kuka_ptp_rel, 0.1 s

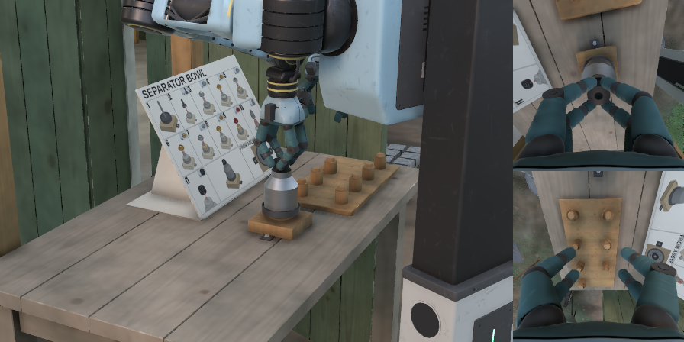R joints 93 50 -105 113 87 -78 39, 432 -178 180, 0 0 -100, 91 41 0, 60, tips 19 -38 131, 19 38 131, -19 38 131, -19 -38 131. L joints 93 20 -113 115 -97 70 -70, 341 22 133, 0 1 -100, -97 -25 0, 4, tips 19 10 129, 19 -10 129, -19 -11 129, -19 11 129. Torso joints 805. Base. Camera -805 993 640, 74 -59 -33, -62 -78 0

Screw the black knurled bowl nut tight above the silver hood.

R: GRIP(60.9)
L: PTP_REL {A1 0.19, A2 -0.03, A3 -0.19, A4 -0.06, A5 0.30, A6 -0.32, A7 -11.98}
L: GRIP(0.0)
